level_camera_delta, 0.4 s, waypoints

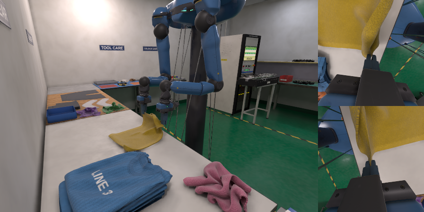R -114 390 1122, -5 100 -3, -81 -6 -58, 5. L 28 388 923, -5 100 -3, 81 6 58, 4. Base. Camera 1278, 0 29 96, 100 1 0

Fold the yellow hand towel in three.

R483486471502494497499 L488484477503493496501 B500501500
